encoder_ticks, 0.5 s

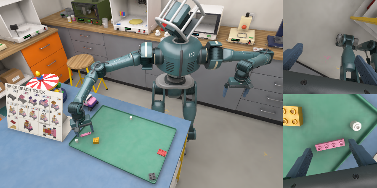R joints 82 69 -93 60 -88 80 -33, 465 -581 30, -1 -1 -100, 41 -91 0, 77. L joints 133 96 -119 144 -82 102 -130, 249 328 147, 0 1 -100, 0 -100 -1, 110. Torso joints 386. Base. Camera 1112 -154 906, -75 -8 -66, -6 100 -5
2983,2832,988,2727,1050,2958,1668,77,3560,3143,695,3689,1119,3204,568,110,386,0,0,2048

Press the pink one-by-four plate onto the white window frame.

2964,2827,986,2720,1055,2937,1664,77,3560,3143,695,3689,1119,3204,568,110,386,0,0,2048
